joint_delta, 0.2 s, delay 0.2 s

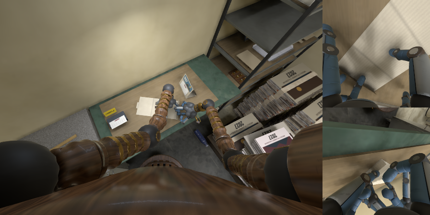R joints 79 14 -87 71 58 -69 -94, 548 -146 39, 9 64 -76, 10 75 65, 13, tips 0 1 178, 34 0 132, 0 34 132, -34 0 132. L joints -56 30 55 51 -25 -71 -84, 611 -52 28, 0 -1 -100, 13 99 -1, 111, tips 0 63 178, 142 0 161, -2 -68 179, -145 0 159. Torso joints 737. Camera 94 -3 1100, 44 0 -90, 0 -100 0

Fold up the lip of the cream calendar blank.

R454505524463519528486501t500499501i500500500m500500500r500500500 L504501496481486512512445t500482496i489500508m503531495r513500510
